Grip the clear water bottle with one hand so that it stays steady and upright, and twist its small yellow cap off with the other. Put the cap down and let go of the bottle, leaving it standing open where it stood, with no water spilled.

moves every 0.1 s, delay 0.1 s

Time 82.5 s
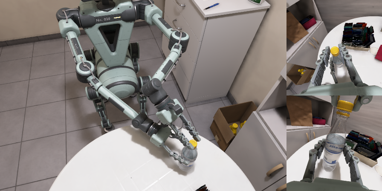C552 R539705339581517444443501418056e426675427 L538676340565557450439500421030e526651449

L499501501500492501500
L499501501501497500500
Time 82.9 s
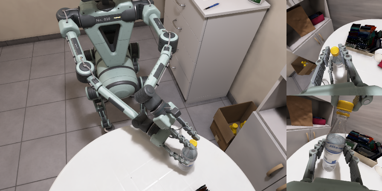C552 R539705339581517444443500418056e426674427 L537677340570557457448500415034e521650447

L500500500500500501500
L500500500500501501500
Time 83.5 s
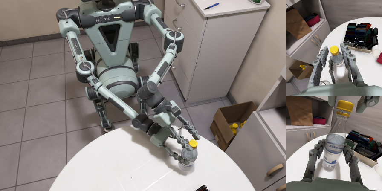C552 R539705339581517444443500418056e426674427 L537677340563557448436500423043e531651451

L502501502501538501500
L502501502501539501500
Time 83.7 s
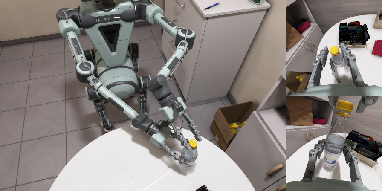C552 R539705339581517444443500418056e426674427 L538677341548557433418500442043e545652458

L502500501500538500500
L503499500500535500500
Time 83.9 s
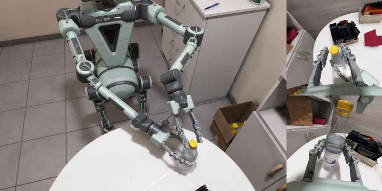C552 R539705339581517444443500418056e426674427 L538677341520558421403500475043e559655469

L502499500500533500500
L503499500500531501500
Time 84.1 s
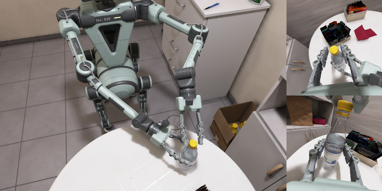C552 R539705339581517444443500418056e426674427 L539677341500558419400501501043e562656472

L504499499500529501500
L502499498499528500500
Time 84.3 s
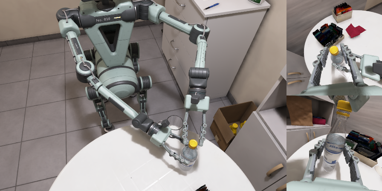C552 R539705339581517444443500418056e426674427 L540677341481558421403500524043e561658472

L501500499499527499500
L500500500499521500500
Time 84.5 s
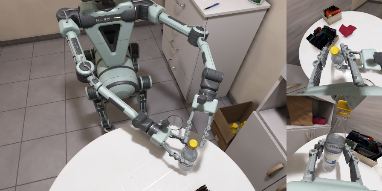C552 R539705339581518444443500418056e426674427 L540676341468558425408500539043e559659470

L499500500499514500460
L500500499500507499460
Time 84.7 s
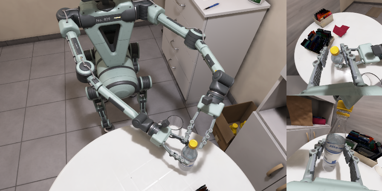C552 R539706339581518444443500418056e426674427 L540677341454557432417499556043e553658464

L500500499500502499460
hold
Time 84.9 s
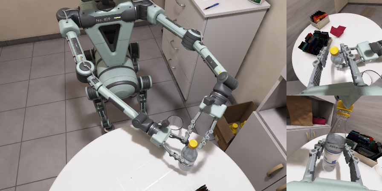C552 R539706339581518444443500418056e426674427 L540676341451557434420500560042e551658463

L501501501500500500460
R500501500500500500500 L500501501
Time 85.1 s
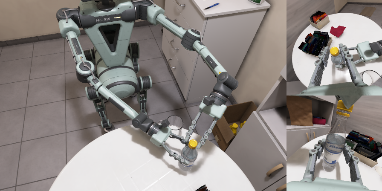C552 R539705339581517444443500418056e426674427 L540676341452557434419500559031e551658463

hold
L500501500
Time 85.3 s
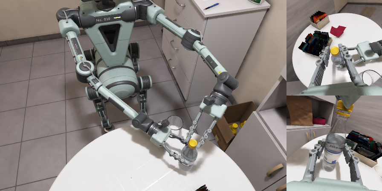C552 R539705339581517444443500418056e426674427 L540676341451557434420500560030e552658463

L500501500501499500500
L500501500501493500500
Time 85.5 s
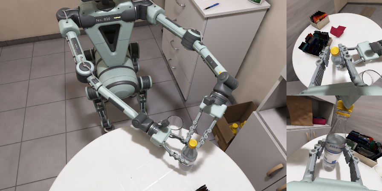C552 R539705339581517444443500418056e426674427 L540676341451557434420500560030e551658463

L500501500500485500500
L500501501500478500500
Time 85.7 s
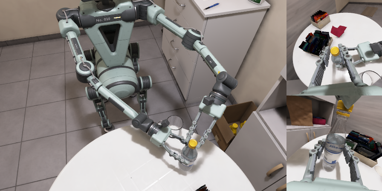C552 R539705339581517444443500418056e426674427 L540676341457557430415500553030e556659467

L499501502501474500500
L498502501501473500500
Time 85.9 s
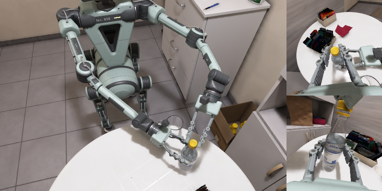C552 R539705339581517444443500418056e426674427 L540676341467557425409500541030e559659470

L497502501501472500500e504490504
L497502501501471500500
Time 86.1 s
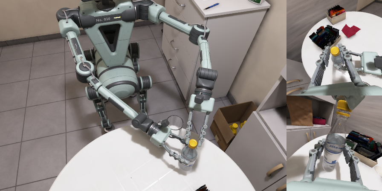C552 R539705340581517444443500418056e426675427 L539676341483557420402500520030e562657473

L497502500501469500500
L498502499501468501500
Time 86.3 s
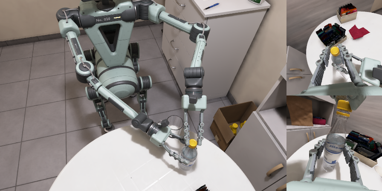C552 R539705340581517444443500418056e426675427 L539676341502557418400500498030e561655472

L498502499501468501500
L498502499501468501500
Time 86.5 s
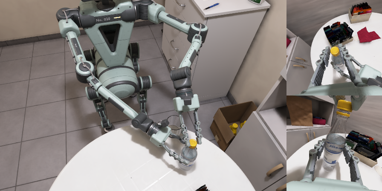C552 R539705340581517444443500418056e426675427 L538676341526557422405500468030e554652465

L498501499501468501500
L498501499501469500500
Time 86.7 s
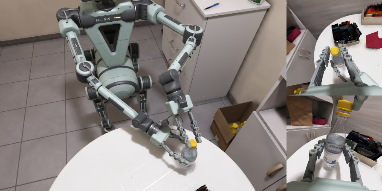C552 R539705339581517444443500418056e426675427 L538676341540557428413500451030e549652461

L498501499501472500500
L498501500500477501500
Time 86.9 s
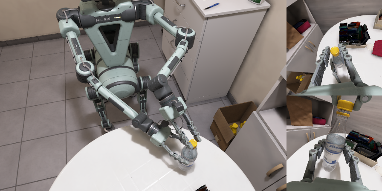C552 R539705339581517444443501418056e426675427 L538676340559557443430500428030e533650451

L498501500500483501500
L498499500501489500500
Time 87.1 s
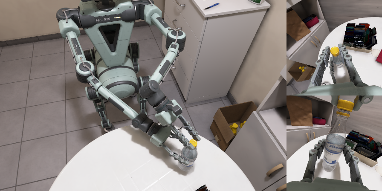C552 R539705339581517444443500418056e426675427 L538676340566557451440500420030e528650449

L498496501
L498496501
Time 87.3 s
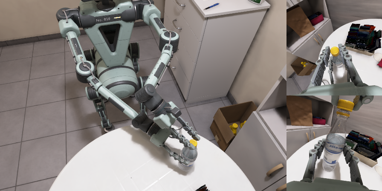C552 R539705339581517444443500418056e426675427 L537676340571557457448500415030e520649447

hold
hold
